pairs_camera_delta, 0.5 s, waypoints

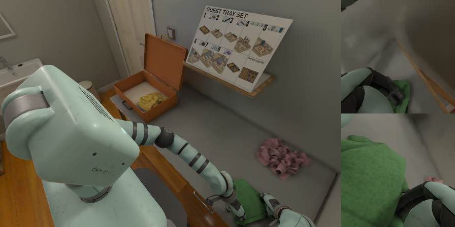R 414 411 691, 14 69 71, 0 -72 70, 30, tips 12 18 104, 18 61 106, 3 60 105. L 274 442 691, 7 69 72, -75 -44 49, 25, tips 13 -21 104, 18 -58 105, 3 -58 105. Base. Camera 836, -7 -69 -72

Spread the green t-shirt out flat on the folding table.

R: position x=+0 y=+0 z=+0 grip=+1 thumb thumb_x=+0 thumb_y=+0 thumb_z=+0 index index_x=+0 index_y=+0 index_z=+0 middle middle_x=+0 middle_y=+1 middle_z=+0 | L: position x=+1 y=+2 z=+1 grip=-4 thumb thumb_x=+0 thumb_y=-2 thumb_z=+1 index index_x=+0 index_y=+3 index_z=+0 middle middle_x=+0 middle_y=+3 middle_z=+0 | base forward=+0 left=+0 turn_left=+0.0
